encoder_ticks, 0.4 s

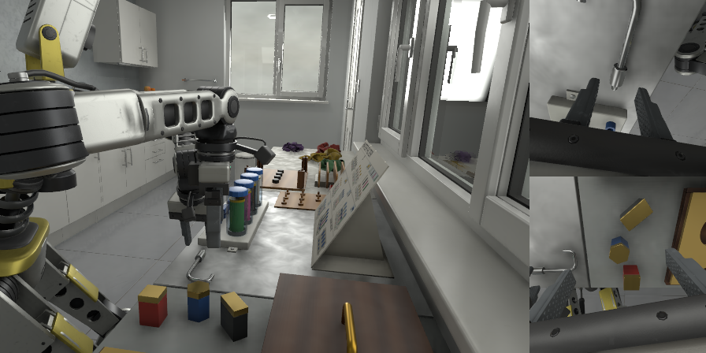R joints 130 81 -122 125 -81 92 -119, 330 -330 181, 0 0 -100, -30 -95 0, 110. L joints 85 -13 -101 84 80 -93 -23, 344 -102 55, 13 22 -97, -86 51 0, 44. Torso joints 327. Base. Camera 186 -909 420, 36 90 -24, 93 -37 3
3525,2965,659,3475,1130,3100,689,110,3015,1899,895,2998,2962,993,1788,44,327,0,0,2048

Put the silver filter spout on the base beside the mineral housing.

3525,2965,659,3475,1130,3100,689,110,2988,1896,868,2999,2937,1015,1786,44,327,0,0,2048
